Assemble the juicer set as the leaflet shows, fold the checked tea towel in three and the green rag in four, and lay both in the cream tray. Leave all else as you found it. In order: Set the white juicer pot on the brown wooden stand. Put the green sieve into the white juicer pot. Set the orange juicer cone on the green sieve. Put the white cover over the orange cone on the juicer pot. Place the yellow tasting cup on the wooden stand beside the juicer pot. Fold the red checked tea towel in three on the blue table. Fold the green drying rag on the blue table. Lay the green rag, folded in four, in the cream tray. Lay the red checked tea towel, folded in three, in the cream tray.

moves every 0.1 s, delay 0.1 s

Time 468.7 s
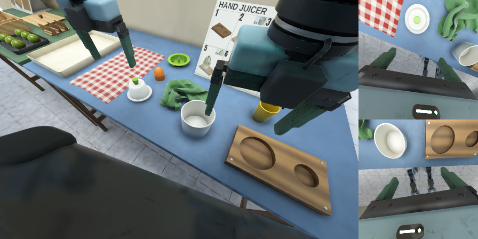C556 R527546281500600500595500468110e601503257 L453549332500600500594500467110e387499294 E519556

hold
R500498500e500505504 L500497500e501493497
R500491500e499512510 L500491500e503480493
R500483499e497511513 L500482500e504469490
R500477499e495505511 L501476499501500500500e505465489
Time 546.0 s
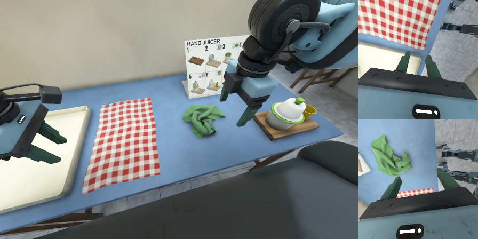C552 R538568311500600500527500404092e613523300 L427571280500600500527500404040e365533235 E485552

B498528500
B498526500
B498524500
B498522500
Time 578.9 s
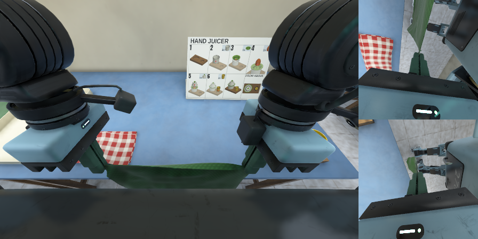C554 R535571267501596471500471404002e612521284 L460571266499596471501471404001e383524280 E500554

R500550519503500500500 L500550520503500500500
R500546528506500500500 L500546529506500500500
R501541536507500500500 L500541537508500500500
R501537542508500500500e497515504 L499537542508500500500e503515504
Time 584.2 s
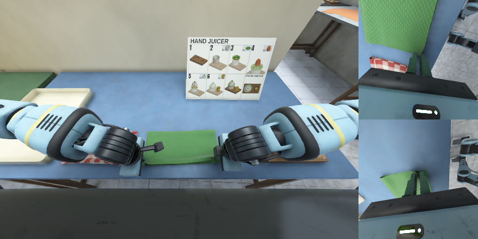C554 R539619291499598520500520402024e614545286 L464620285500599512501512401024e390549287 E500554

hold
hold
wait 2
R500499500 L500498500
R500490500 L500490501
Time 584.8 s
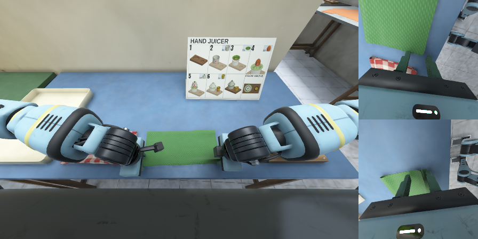C554 R539619291499598520500520402040e614545286 L464620285500599512501512401040e390549287 E500554

R501480500499499500500 L500481501499500500500
R501478494494499500500e502481498 L501475496495500500500
R499481487489499500500e501484499 L503474490491502500500
R495485488488498499500e496490503 L507482493491507500500
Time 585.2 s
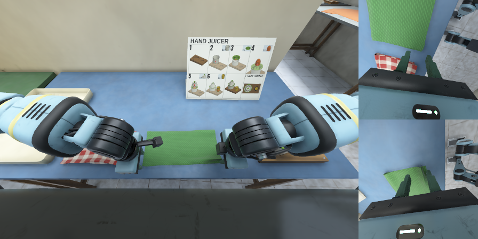C554 R539611289499599512501512401040e615539286 L465610283500600505500505400040e389543287 E500554

R492489492489495499500e491493506 L511491500494512500500
R490495496493489499500 L513498507497515499500
R490498499498484499500 L513500512499517499500
R488500501500482499500 L514502514499518499500e511498507
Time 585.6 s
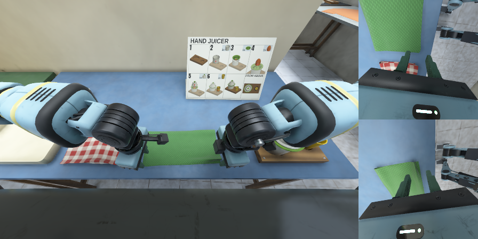C554 R535608286500600502517502401040e611536289 L470608285501600500478500402040e393541290 E500554

R487501502501482499500 L514502516499517499500e512497507
R486503502501482499500 L515503516499517499500
R485503502501482499500 L515503516499518499500
R485502502501482499500 L515502516500518499500
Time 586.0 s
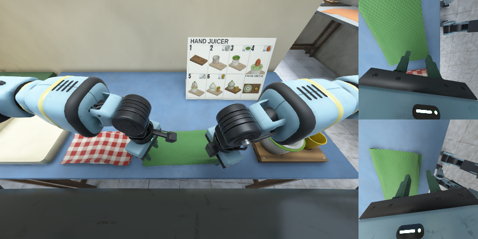C554 R529609287501600503543502410040e604537293 L476609292502600497453498412040e399541294 E500554

R485502502501482499500 L514502516500517499500
R485502502501482499500 L514503516499517499500
R485502502501482499500 L515503516499517499500
R485503502501483499500e484496508 L515502516500518499500
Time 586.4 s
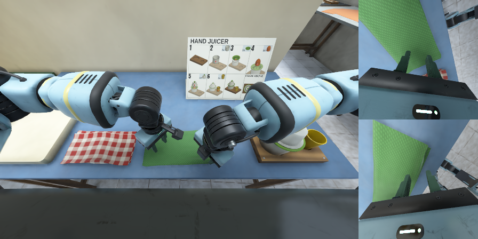C554 R522610288502600505566503425040e596537297 L483610300502600496431498427040e406542297 E500554

R485503502501483500500 L515502516500518499500e516499506
R485502502501482500500 L514502516499517499500
R485501502501482499500 L515502516500517499500
R485503501500482499500 L515504515500518499500
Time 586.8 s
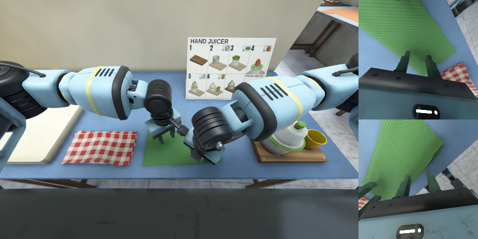C554 R516611289501600507584503446040e588536300 L489611307502600494414499448040e413543299 E500554

R485502502501482499500 L514502516499518499500
R485502502501482499500 L514502516499517499500
R485503502501482499500 L515502516500517499500
R485503502501483499500 L514503516500517499500
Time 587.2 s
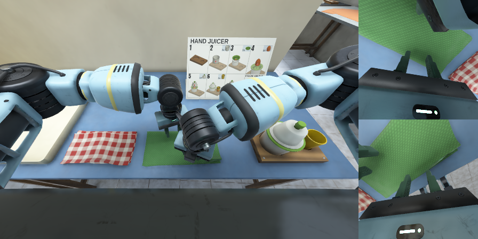C554 R509612290501600508596502471040e582536301 L496612314502600492404500473040e421545301 E500554

R485502502501483499500 L513503515499516499500
R485502502501482500500 L511502511500513499500
R486502502501483500500 L508500507500509499500
R489502501500487499500 L504500504500505500500
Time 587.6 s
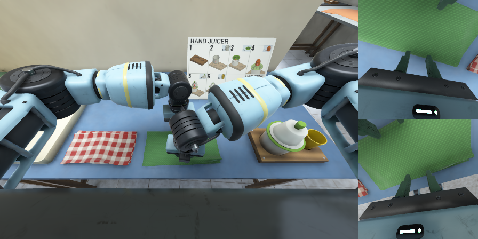C554 R503613290499599510600501498040e575536303 L500613319501600491400501493040e427546302 E500554

R492501500500491499500
R496500501
R498500501500498501500
hold
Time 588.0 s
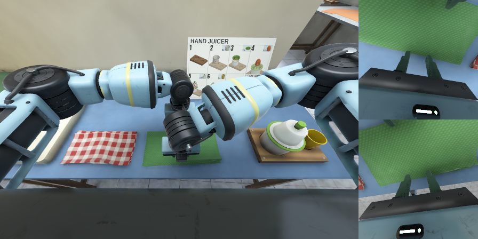C554 R500613291499600510600501507040e573536303 L501613319501600491400500494040e427546302 E500554

R500500500500500500500
hold
hold
R502509498 L502509500e502501500
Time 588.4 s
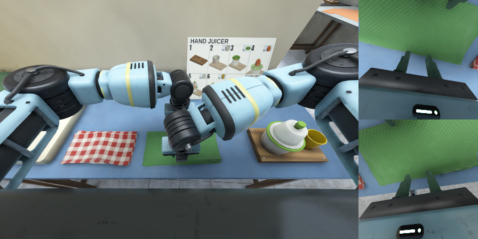C554 R500613291499600510600501507040e573537303 L501613319501600491400500494040e427546302 E500554

R504518497501501499500 L505518499
R504521497 L506521499
R502518498 L504519499
R501513499 L502515500
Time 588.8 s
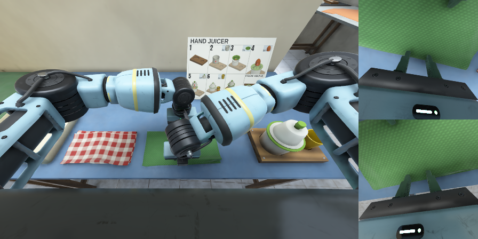C554 R502621289500599511600500506040e572541303 L503621319501600491400500494040e430550302 E500554

R501510499 L501512500
R500506500
L500502500
hold
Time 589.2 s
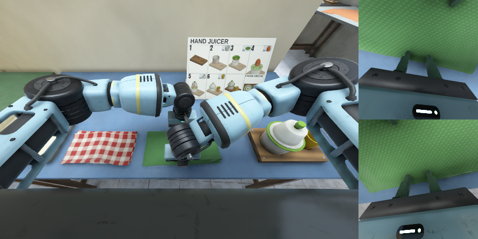C554 R502623290499599511600500506040e572543303 L503624319501600492400500494040e431552302 E500554

hold
R500503500500500500490 L500502499500500500490
R500503501500500500490 L500503499500500500490
R501503502500500500490 L500503499500500500490
R501503502500500499490 L499503498500500500490
R501503502500500499490 L499503498499500500490
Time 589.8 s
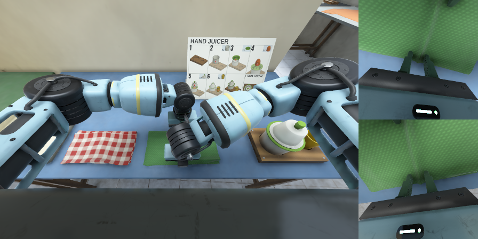C554 R502623290499599511600500506022e573543303 L503624319501600492400500494022e430552302 E500554

R501503502500500500490 L499503498499500500490
R502503503500501500491 L500503498500500500491
R502502503500501499494 L500501498500500500494
R501496502500500499495 L500495499499500500495
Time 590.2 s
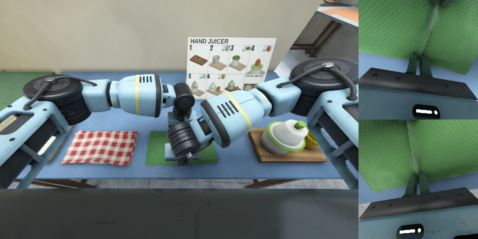C554 R502623290499599511600500505003e573543303 L503624318501600492400500494004e430552302 E500554

R500490502e500490500 L500490500
R500491501 L500491500
L500496499
L500499500500500500490
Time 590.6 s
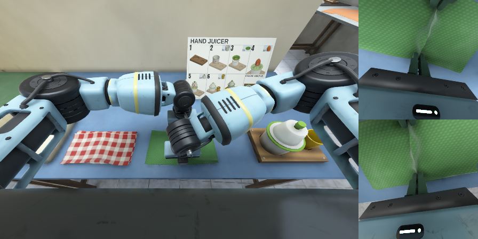C554 R502620291500599511600500506002e573540303 L503621318501600491400500494004e430550302 E500554

hold
L500500500
hold
R500492500 L500493500
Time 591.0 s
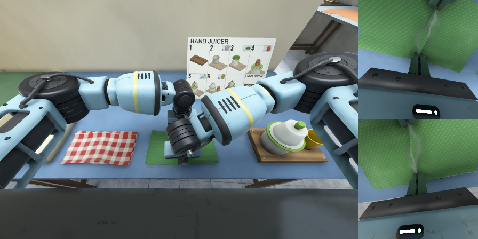C554 R502620291500599511600500506002e573540303 L503621318501600492400500494003e430550302 E500554

R501479500 L501480500
R502465500 L502465500e500478502
R503454500 L503454500e502472502
R505448500500500501500 L505447499e502470500
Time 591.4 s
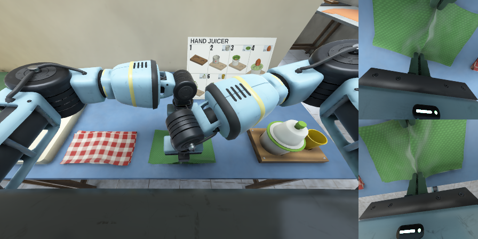C554 R503606290500599511600500506002e576531302 L504606318501600492400500494003e429541302 E500554

R509447500 L508446499
R513450499 L513449500499500501500
R517452500 L517451500
R517458500e519476487 L517457499
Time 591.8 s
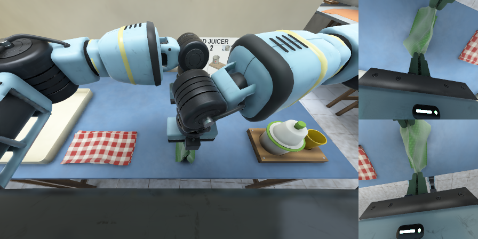C554 R508583291499599511600501506002e585519298 L509584318500600491400500494003e435531302 E500554

R513470499e514482490 L514469499e513482498
R507482500e509490494 L508482500e509487499
R503492501 L503492501
R501499501 L501499500
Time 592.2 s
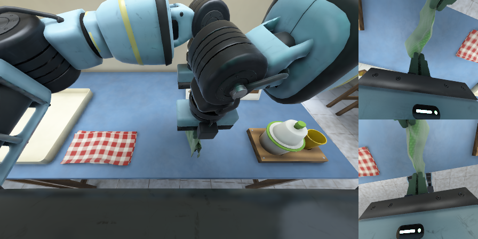C554 R512574290499599511600501506002e589514295 L513574318500600491400500494003e439525301 E500554

hold
L500500500
hold
R500500500
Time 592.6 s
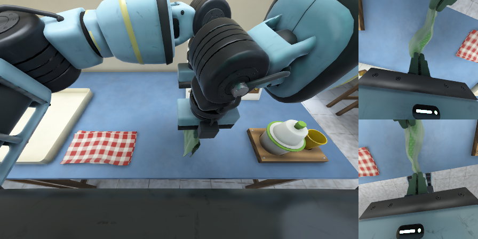C554 R512574291499599511600500505002e589514295 L513574318500600491400500494003e439525301 E500554

hold
hold
hold
hold
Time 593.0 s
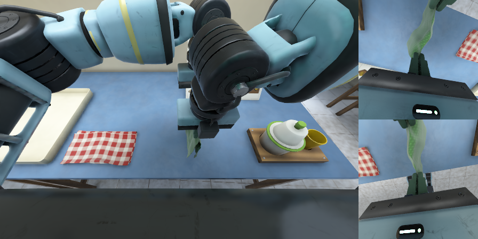C554 R512574290499599511600500505002e589514295 L513574318500600491400500494003e439525301 E500554

hold
hold
hold
hold
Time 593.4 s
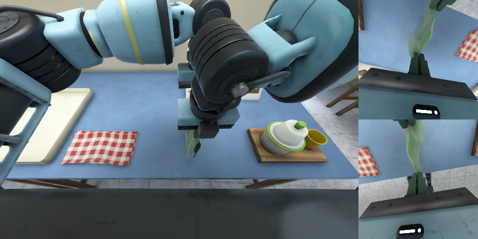C554 R512574291499599511600500505002e589514295 L513574318500600491400500494003e439525301 E500554

hold
hold
hold
hold
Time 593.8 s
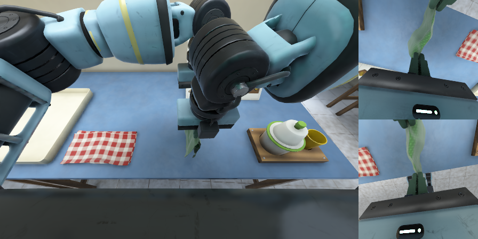C554 R512574291499599511600500505002e589514295 L513574318500600491400500494003e439525301 E500554

hold
hold
hold
hold
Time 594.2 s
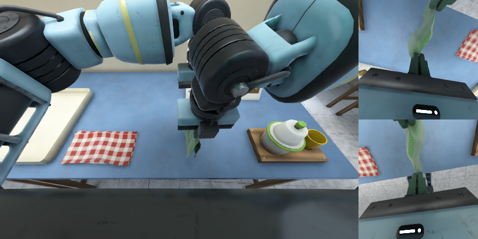C554 R512574291499599511600500505002e589514295 L513574318500600491400500494003e439525301 E500554

hold
hold
hold
hold
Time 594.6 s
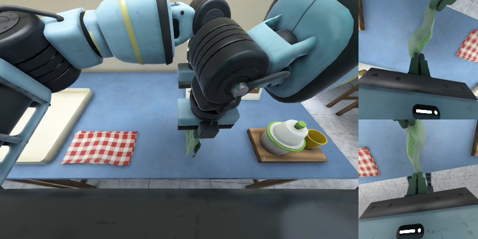C554 R512574291499599511600500505002e589514295 L513574318500600491400500494003e439525301 E500554

hold
hold
hold
hold
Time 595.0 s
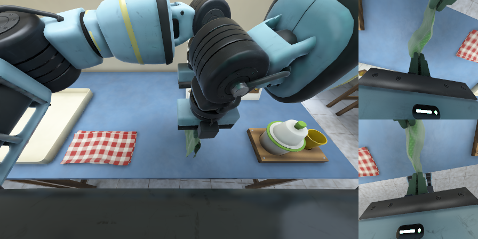C554 R512574291499599511600500505002e589514295 L513574318500600491400500494003e439525301 E500554

hold
R497500510 L497500510
R494500522 L493500522
R491501533 L490501533
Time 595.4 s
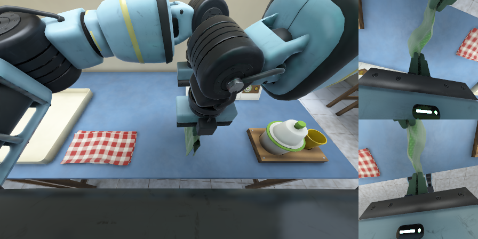C554 R511574295499599511600500505002e588515295 L512574323500600491400500494003e439526302 E500554

R488501540 L488500540
R488500543 L487500543e508500499
R488500543500500500500 L487500543
R488500542e482502505 L487500542
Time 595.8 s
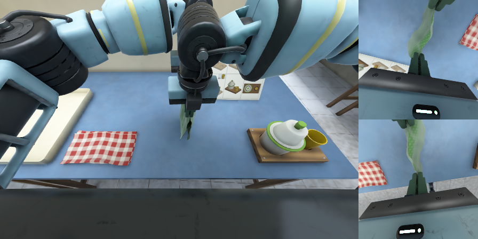C554 R505574313499599510600500505002e583518298 L506574341500600491400500494003e443527301 E500554

R488500540 L488501540
R491500531 L490500531
R494500521 L494500521
R497499510 L498500510
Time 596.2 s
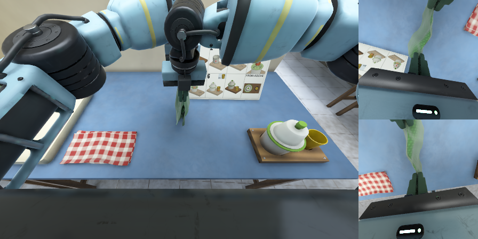C554 R501574327499599510600500505002e576519299 L502574354500600491400500494003e452528300 E500554

R499499503 L500500503500500500500
hold
hold
hold
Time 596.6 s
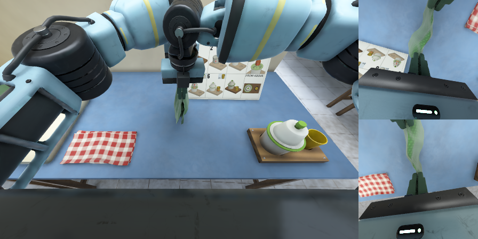C554 R501574328499599511600500505002e576519300 L502574355500600491400500494003e454528300 E500554

L500500500500500500527
hold
hold
hold
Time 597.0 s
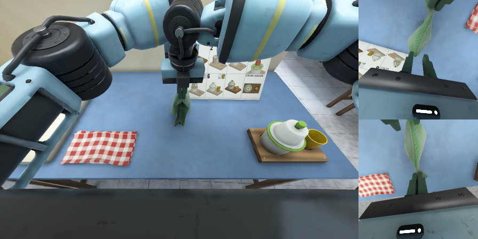C554 R501574328499599511600501505002e576519300 L502574355500600491400500494030e454528300 E500554

hold
hold
hold
L497492501
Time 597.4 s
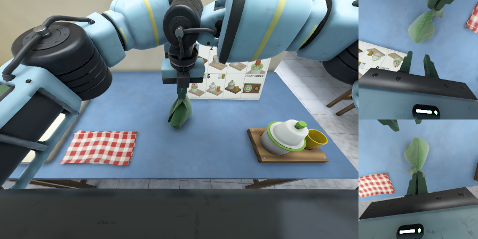C554 R501574328499599511600501505002e576519300 L502574355500600491400500494030e454528300 E500554

L491480504
L480477504501496500500
L467482501502489500500e459486504
L456490499503485501500
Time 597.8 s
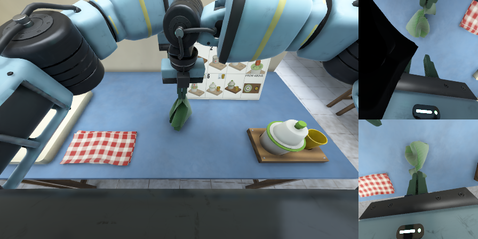C554 R501574328499599511600501505002e576519300 L493566357501600493401500486030e445524301 E500554

L452495497503483501500
L452499494503482501500
L453498492503482501500e446497491
L458499490503482501500e452495488
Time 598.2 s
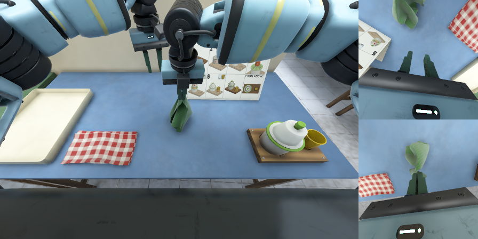C554 R501574328499599511600501505002e576519300 L472565354501600498408500461030e420522299 E500554

L464501488502482501500
L472500488501482500500
L478502489500482500500
L482502489499482500500
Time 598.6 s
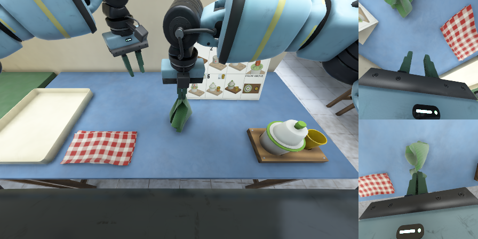C554 R501574328499599511600501505002e576519300 L459565349500600501423501437030e405522294 E500554

L484502489499482500500
L484502488499482500500
L484502487500482500500e482497490
L484503486500482500500
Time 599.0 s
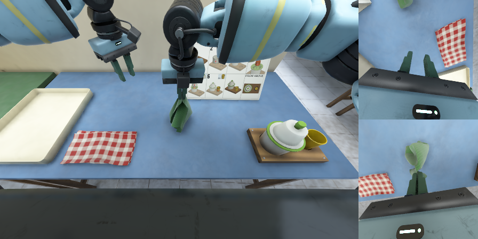C554 R501574328499599511600501505002e576519300 L452566343500600501443501418030e397522290 E500554

L485503485500482500500
R500501500 L486504485499482500500
L488503485499482500500
L490504484500482501500
